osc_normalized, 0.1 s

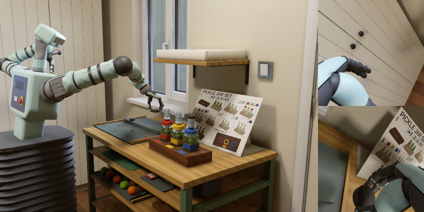R 583 -301 162, 0 0 -100, 82 -58 1, 31, tips 13 18 104, 20 62 105, 5 61 105. L 305 468 346, 0 -1 -100, -41 -91 1, 81, tips 13 10 103, 18 -89 104, 3 -90 105. Base. Camera -505 -1668 525, 62 76 -19, 77 -63 -1

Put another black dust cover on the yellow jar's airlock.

[-0.048, -0.147, 0.069, 0.003, -0.006, -0.110, 0.59, 0.000, 0.000, 0.000, 0.000, 0.000, 0.000, 0.000, 0.000, 0.000, 0.000, 0.000, 0.000, 0.000, 0.000, 0.000, -1.00, 0.000, 0.000, 0.000, 0.000, 0.000, 0.000, 0.000, 0.000, 0.000, 0.000, 0.000, 0.000]
